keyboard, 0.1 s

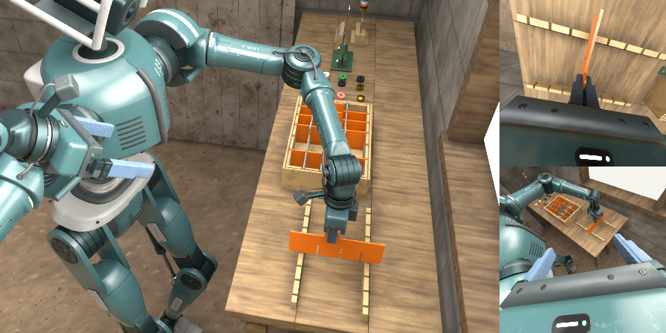R -188 490 576, 64 58 50, 62 -1 -78, 110. L 195 923 770, 0 100 -1, 19 1 98, 3. Base. Camera 1031, 0 67 74, 100 0 0

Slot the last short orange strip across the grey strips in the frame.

L> d1 r23 w6 q1 x3
